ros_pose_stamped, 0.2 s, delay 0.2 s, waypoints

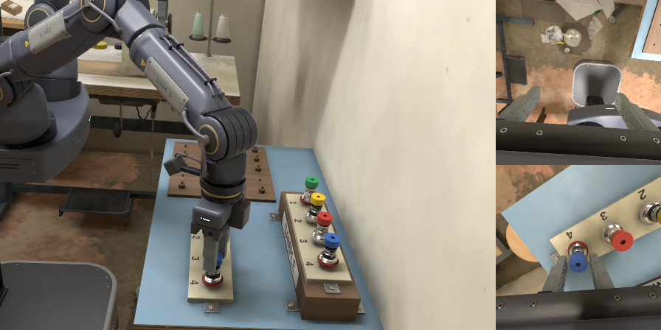R 492 -578 918, 0 0 -100, 43 90 0, 33. L 356 206 1124, 0 0 -100, 0 -100 0, 110. Base. Camera 429 -1270 1451, 13 88 -46, 99 -9 11
right_pose: {position: {x: 0.4924, y: -0.5779, z: 0.9181}, orientation: {x: -0.221, y: -0.975, z: 0.000, w: 0.000}}
right_gripper: {position: 0.0327}
left_pose: {position: {x: 0.3560, y: 0.2057, z: 1.1236}, orientation: {x: -1.000, y: 0.000, z: 0.001, w: 0.001}}
left_gripper: {position: 0.1100}
base: {forward: 0.0000, left: 0.0000, turn_left: 0.000}

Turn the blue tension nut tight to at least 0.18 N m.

right_pose: {position: {x: 0.4918, y: -0.5780, z: 0.9185}, orientation: {x: 0.137, y: -0.991, z: 0.000, w: 0.001}}
right_gripper: {position: 0.0356}
left_pose: {position: {x: 0.3558, y: 0.2057, z: 1.1236}, orientation: {x: -1.000, y: 0.000, z: 0.001, w: 0.000}}
base: {forward: 0.0003, left: -0.0002, turn_left: 0.000}
